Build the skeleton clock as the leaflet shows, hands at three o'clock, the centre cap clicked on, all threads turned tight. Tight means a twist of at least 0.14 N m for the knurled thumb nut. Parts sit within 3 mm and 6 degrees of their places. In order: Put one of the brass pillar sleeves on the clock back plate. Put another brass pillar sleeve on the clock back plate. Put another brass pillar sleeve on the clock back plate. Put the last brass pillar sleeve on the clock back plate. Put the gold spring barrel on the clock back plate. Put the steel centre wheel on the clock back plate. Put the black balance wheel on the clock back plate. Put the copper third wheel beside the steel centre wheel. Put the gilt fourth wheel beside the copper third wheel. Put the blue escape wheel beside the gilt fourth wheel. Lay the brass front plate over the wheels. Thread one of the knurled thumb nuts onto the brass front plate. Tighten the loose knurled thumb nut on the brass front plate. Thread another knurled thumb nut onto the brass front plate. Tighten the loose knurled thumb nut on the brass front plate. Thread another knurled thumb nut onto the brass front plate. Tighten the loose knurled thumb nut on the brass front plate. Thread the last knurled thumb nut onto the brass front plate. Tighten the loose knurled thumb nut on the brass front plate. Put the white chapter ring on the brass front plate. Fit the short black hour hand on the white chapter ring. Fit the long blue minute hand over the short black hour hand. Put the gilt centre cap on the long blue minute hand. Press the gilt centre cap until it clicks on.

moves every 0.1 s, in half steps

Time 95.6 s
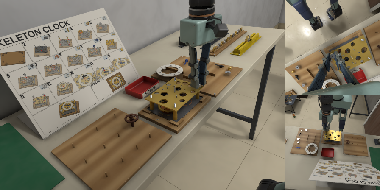C532 R528579389499600501419500442018e582444364

R500502500500614498500
R500502502500614500500
R500502502500612500500
R500502502500614498500
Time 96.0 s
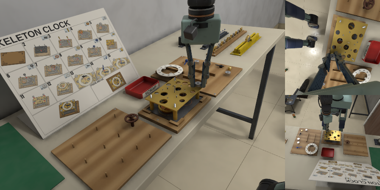C532 R528579389499600501406499535018e576442359

R500502502500616498500
R500502502500614498500
R502502502500614500500
R502502502500614500500
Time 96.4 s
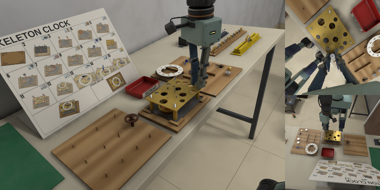C532 R527579389499600500466499594018e571440355

R502502500500614498500
R502502500500614498500
R502502500500614498500
R502502500500614500500
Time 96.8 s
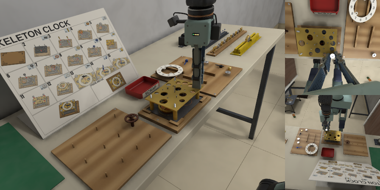C532 R527579390500600501550500587018e566440351

R502502498500614500500
R502502498500614500500
R502502498498612500500
R502502498498614500500
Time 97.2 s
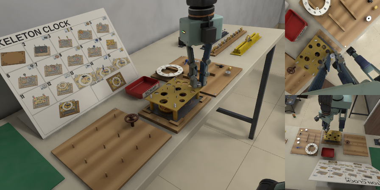C532 R528579390499600501596500530018e561439347

R502502498500616500500
R502502498500616500500
R502502498498614500500
R500502498498614500500
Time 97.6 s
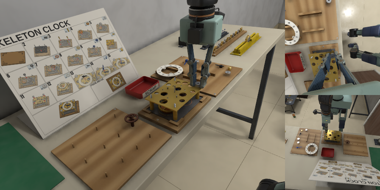C532 R528579390499600500578501437018e557440343

R500502498500614500500
R500502498500614498500
R500502498500614498500
R500502498500612500500
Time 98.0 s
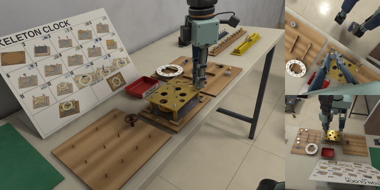C532 R528579389500600501502501400018e552440339

R500502498500614500500e480506485
R500502500500614500500
R500502500500614500500
R500502500500610500500
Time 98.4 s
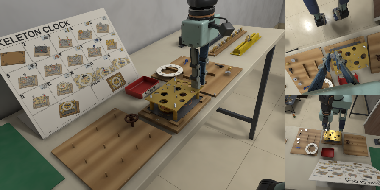C532 R528579389500600501425500433018e547442335

R500502500500598500500e456520468
R500502500500578500500e443528459
R500502502500544500500
hold
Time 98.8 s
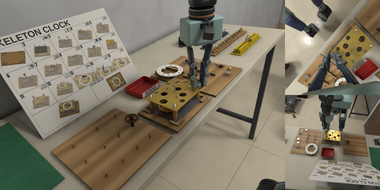C532 R528579389500600501403500475018e538446329

hold
R500502502500500500510
R500502502500500500508
hold
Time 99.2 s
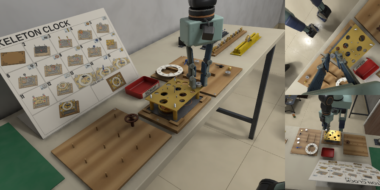C532 R528579389500600501403500475026e538446329

hold
R500500500500494500500e493504493
R500498500500468500500e491504491
R500498498500438498500
